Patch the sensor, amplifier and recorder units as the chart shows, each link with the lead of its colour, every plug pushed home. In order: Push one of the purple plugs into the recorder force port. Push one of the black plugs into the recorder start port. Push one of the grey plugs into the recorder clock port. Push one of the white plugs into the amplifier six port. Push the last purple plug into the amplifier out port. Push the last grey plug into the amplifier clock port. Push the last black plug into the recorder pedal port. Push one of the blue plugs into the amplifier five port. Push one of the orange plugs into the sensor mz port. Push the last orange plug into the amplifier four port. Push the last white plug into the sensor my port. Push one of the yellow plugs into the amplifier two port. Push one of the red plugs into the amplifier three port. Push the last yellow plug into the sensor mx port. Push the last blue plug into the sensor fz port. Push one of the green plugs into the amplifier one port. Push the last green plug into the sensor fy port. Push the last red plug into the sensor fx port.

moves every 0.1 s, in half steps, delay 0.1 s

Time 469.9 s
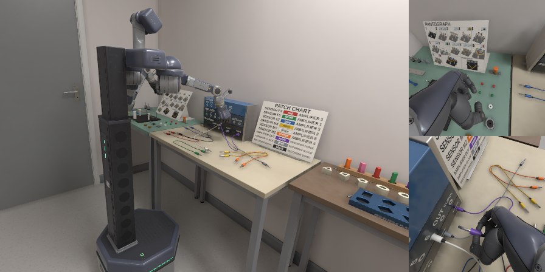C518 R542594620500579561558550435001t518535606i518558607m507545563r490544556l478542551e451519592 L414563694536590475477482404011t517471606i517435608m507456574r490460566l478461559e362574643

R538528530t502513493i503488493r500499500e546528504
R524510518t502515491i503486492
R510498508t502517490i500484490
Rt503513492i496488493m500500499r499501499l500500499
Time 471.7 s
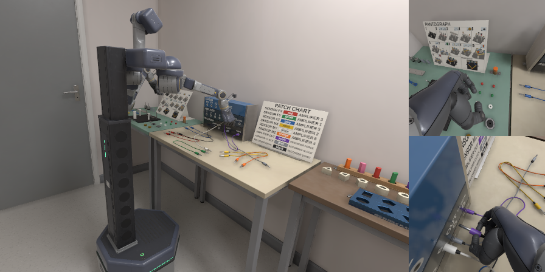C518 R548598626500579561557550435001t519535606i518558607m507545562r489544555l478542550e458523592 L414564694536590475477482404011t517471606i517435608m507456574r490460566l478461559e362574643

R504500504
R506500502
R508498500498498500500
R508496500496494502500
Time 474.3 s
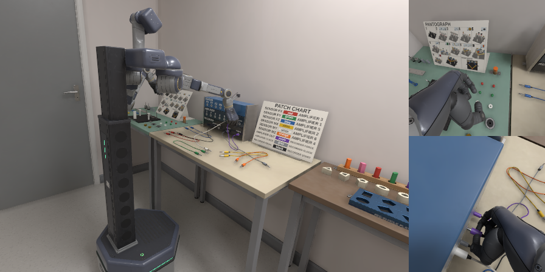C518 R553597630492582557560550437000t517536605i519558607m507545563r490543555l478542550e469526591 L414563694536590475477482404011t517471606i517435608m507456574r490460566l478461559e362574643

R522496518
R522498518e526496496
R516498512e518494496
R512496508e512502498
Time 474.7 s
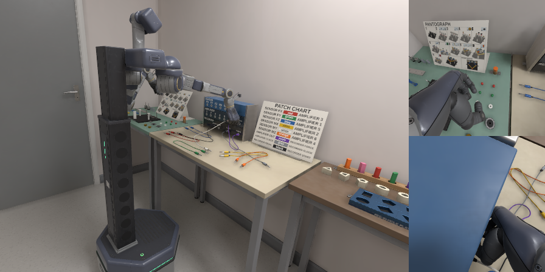C518 R555598632492582557560550437001t515536605i519558607m507545563r490543555l478542550e473525590 L414564694536590475477482404011t517471606i517435608m507456574r490460566l478461559e362574643

hold
hold
Rt505519489i504481488 L506500498
R506496504t502510496i502490495 L526506480502506500500e492500494
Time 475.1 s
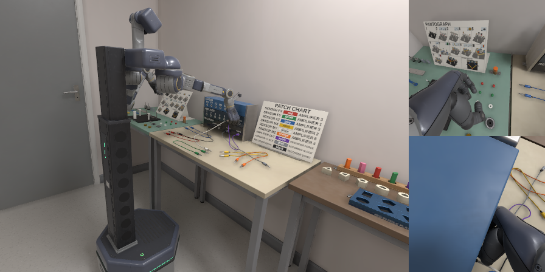C518 R555597632492582557560550437001t515536605i519558607m507545563r490543555l478542550e473526590 L414563694536590475477482404011t517471606i517435608m507456574r490460566l478461559e362574643

R502496500t500499500i500499500 L550512460502512500500e482498488
R502496500t500498500i500501500 L570516442502516500500e490504488
R498492498t500497501i499503500 L582520428504520498500e514516490
R488470488t501496501i500503499 L590522419504524498500e530524490
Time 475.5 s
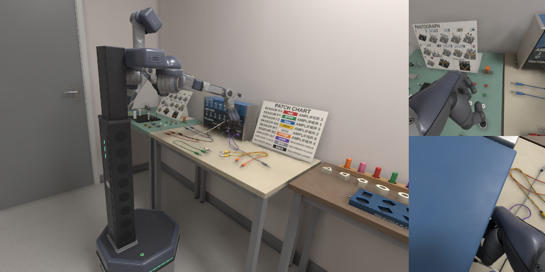C518 R556597632492582557560550437003t515534605i518560608m507545563r490543555l478542550e471525591 L426567684533590473468484407011t517471606i517435608m507456574r490460566l478461559e361576641

R476446474500498500500t501494501i500505499m500499503r500498502l500499502 L590522417504524498500e538522494
R468432450498494498500t502496500i500504499m500499506r500499503l501498505 L590520417504522496500e540520496
R468430424498488496500r500498507l500499504 L590520419504522496500e540516500
R483444400496480494500t501500500i499501500m499500506l501498504 L592522419504524498500e542510502
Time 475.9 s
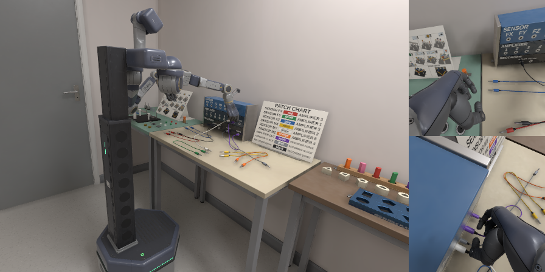C518 R550585625491582557563549439011t516528606i518565607m507544567r490541558l478540553e461514591 L447572666530591470451488414011t517471606i517435608m507456574r490460566l478461559e370580640

R503464382494472492500m499500505l501499504 L594524419504524498500e546508504
R513474376494468490500m500499505r500500502l501499504 L596524419504522496500e548506506
R515476376494468488500m500500502r500500502e518480496 L594522419504522496500e550502508
R513474376496466488500m500500502r500500502e530490496 L592522419504524496500e558504504
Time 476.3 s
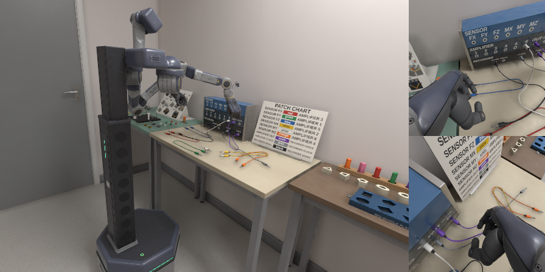C518 R551577599486585551578542453011t517529606i517566607m506543573r490540563l479539558e461505590 L468578649525591468436491424011t517471606i517435608m507456574r490460566l478461559e381581641

R513474376496466488500m500500501r500500502l500500501e546478490 L590522421504524496500e564504502
R513476376496466486500e562468484 L590522421502522496500e564498504
R515476376498466486500e574468478 L592522421502522496500e564490506
R515476378498466486500e588474469 L594524421504522494500e566486506
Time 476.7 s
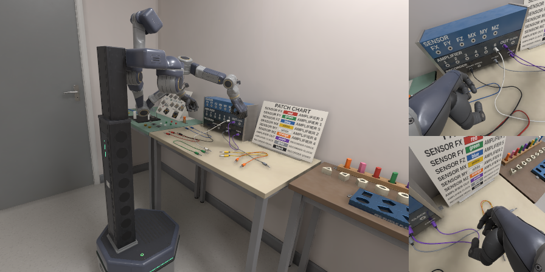C518 R554572571482588545591532473011t517529606i517566607m506543574r490540566l478539559e474499586 L488583631521591465423494437011t517471606i517435608m507456574r490460566l478461559e395580642

R513476378500466486500e598502467 L594522421504522494500e570484504
R513476378500466488500e606512457 L590522421502522496500e574480500
R513476382500468488500e608498441 L588522425502522496500e572478496
R509478398502472490500e594490433 L576518436502518494500e564480492
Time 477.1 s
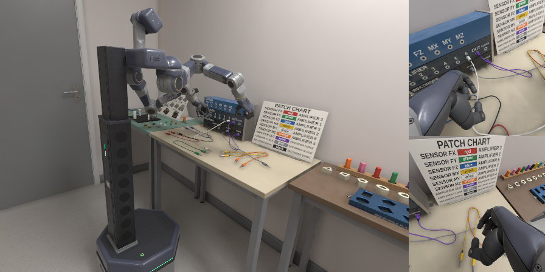C518 R558566544480589540597523497011t517529606i517566607m506543574r490540566l478539560e497498576 L508588613517592464413497451011t517471606i517435608m507456574r490460566l478461559e412576642

R506484418502476492500e574492440 L560512450500514494500
R502490456502486494500 L532506474500508496500
R498494488 L508500496
hold
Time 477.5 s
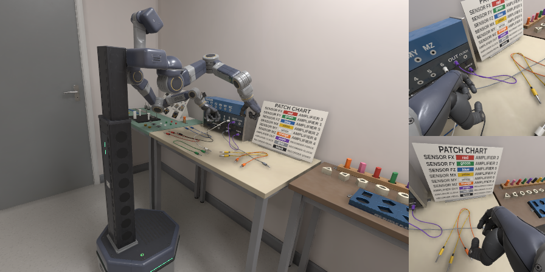C518 R559564530480590539598517511011t517529606i517566607m506543574r490540566l478539560e507497567 L520591603516592463408500460011t517471606i517435608m507456574r490460566l478461559e419573641

hold
hold
R498500498
L498498502
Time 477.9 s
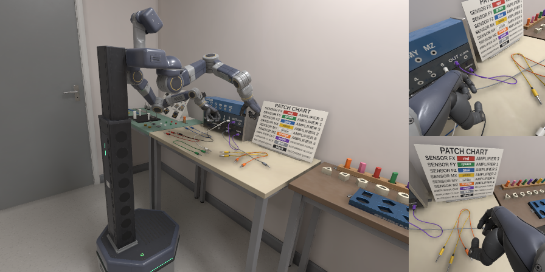C518 R559563530480590539598517511011t517529606i517566607m506543574r490540566l478539560e507497568 L519591604516591463409500459011t517471606i517435608m507456574r490460566l478461559e418574641

hold
hold
hold
hold
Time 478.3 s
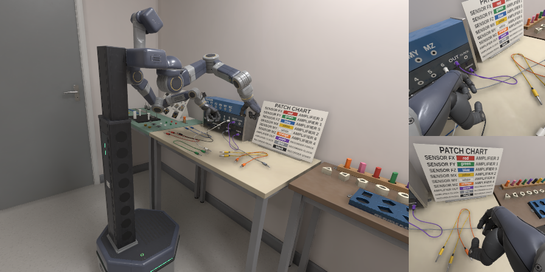C518 R559564530480590539598517511011t517529606i517566607m506543574r490540566l478539560e507497568 L519591605517591463409500459011t517471606i517435608m507456574r490460566l478461559e418574641

L498500500
B500498500
B500492500
B500483500
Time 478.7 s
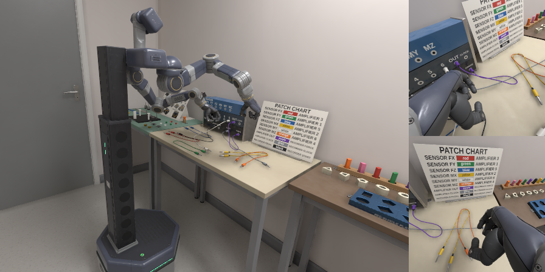C518 R560563530480590539598517511011t517529606i517566607m506543574r490540566l478539560e508497567 L520591604517591463409500459011t517471606i517435608m507456574r490460566l478461559e419574640

B500474500
B500466500
B500459501
B500453501
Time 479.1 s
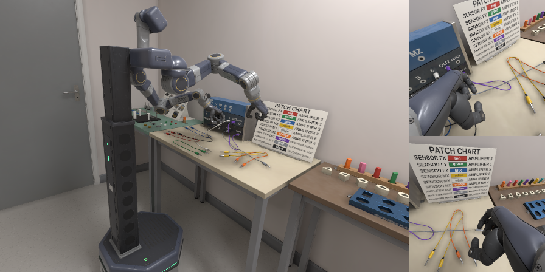C518 R569563519480590539598517511011t517529606i517566607m506543574r490540566l478539560e517497556 L530591593517591463409500459011t517471606i517435608m507456574r490460566l478461559e429574629

B500447500
B500443500
B500440501
B500438501
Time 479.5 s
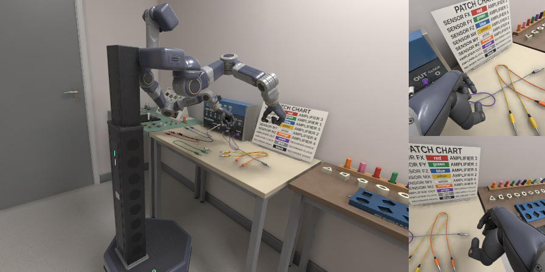C518 R586564500480590539598517511011t517529606i517566607m506543574r490540566l478539560e534497537 L546591574517591463409500459011t517471606i517435608m507456574r490460566l478461559e445574610

B500437500
B500437500
B500439501
B500442501
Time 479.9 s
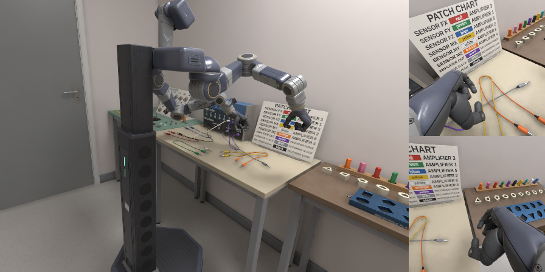C518 R605564479480590539598517512011t517529606i517566607m506543574r490540566l478539560e552497516 L565591553517591463409500459011t517471606i517435608m507456574r490460566l478461559e464574589

B500446500
B500452500
B500458500
B500465500
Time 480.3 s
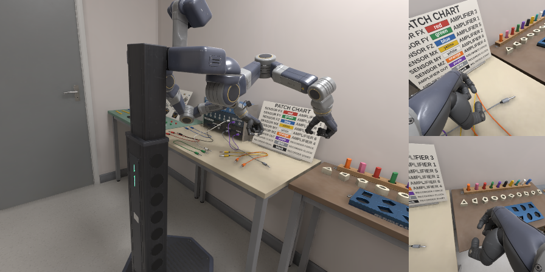C518 R620564462479590539598517512011t517529606i517566607m506543574r490540566l478539560e567496500 L580591537517592463409500459011t517471606i517435608m507456574r490460566l478461559e478574573

B501472501
B501481501
B500490500
hold
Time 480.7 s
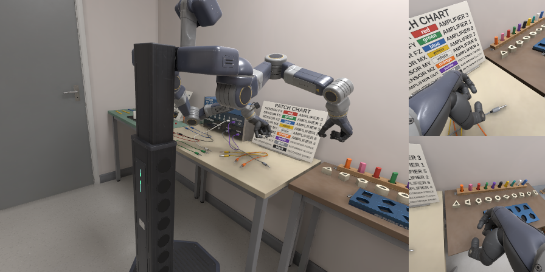C518 R627564456479590539598517512011t517529606i517566607m506543574r490540566l478539560e573496494 L586591530516592463409500459011t517471606i517435608m507456574r490460566l478461559e484574566

hold
hold
hold
hold
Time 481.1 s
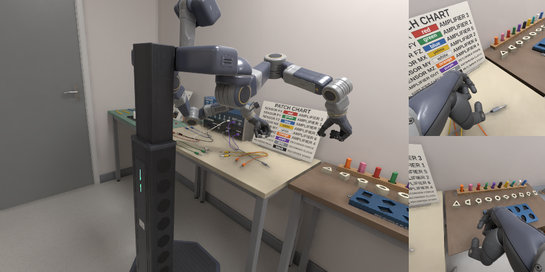C518 R626563457480590539598517512011t517529606i517566607m506543574r490540566l478539560e573497494 L585591531517591463409500459011t517471606i517435608m507456574r490460566l478461559e484574566

hold
hold
hold
L496524498
